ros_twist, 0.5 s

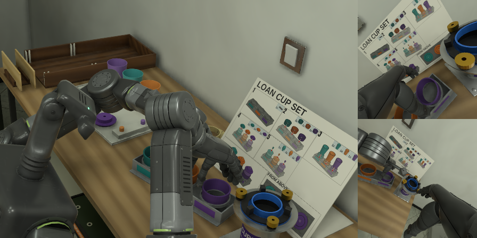R 395 -313 1123, 0 0 -100, 100 0 0, 96, tips 15 -12 123, 21 106 124, 4 106 125, -13 107 122, -28 104 102. L 577 -122 941, 0 1 -100, -100 -8 0, 90, tips 16 6 124, 24 -99 126, 6 -99 125, -10 -40 63, -22 -40 56. Base. Camera -106 -975 1759, 46 72 -51, 86 -50 8

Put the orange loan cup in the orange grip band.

right_twist: {linear: {x: 0.001, y: 0.001, z: 0.000}, angular: {x: 0.00, y: 0.00, z: 0.00}}
right_gripper: {position: 0.096}
right_thumb: {thumb_x: 0.000, thumb_y: 0.000, thumb_z: 0.000}
right_index: {index_x: 0.000, index_y: 0.000, index_z: 0.000}
right_middle: {middle_x: 0.000, middle_y: 0.000, middle_z: 0.000}
right_ring: {ring_x: 0.000, ring_y: 0.000, ring_z: 0.000}
right_little: {little_x: 0.000, little_y: 0.000, little_z: 0.000}
left_twist: {linear: {x: 0.025, y: 0.193, z: 0.041}, angular: {x: 0.00, y: 0.00, z: 0.00}}
left_gripper: {position: 0.090}
left_thumb: {thumb_x: -0.002, thumb_y: 0.000, thumb_z: 0.000}
left_index: {index_x: 0.000, index_y: 0.000, index_z: 0.000}
left_middle: {middle_x: 0.000, middle_y: 0.000, middle_z: 0.000}
left_ring: {ring_x: 0.000, ring_y: 0.000, ring_z: 0.002}
left_little: {little_x: 0.000, little_y: 0.001, little_z: 0.003}
cmd_vel: {linear: {x: 0.000, y: 0.000}, angular: {z: 0.000}}
